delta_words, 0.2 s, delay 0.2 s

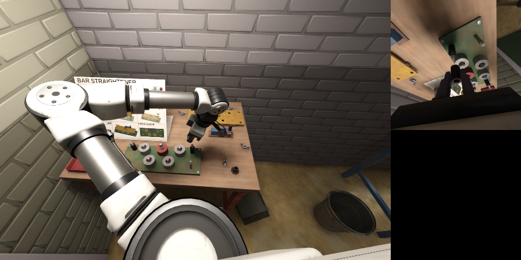R -19 490 381, -37 92 10, -28 0 -96, 22. Base. Camera 628, 0 76 65, 100 0 0

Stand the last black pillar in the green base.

R right 1 near 9 tipaway 0 close 22
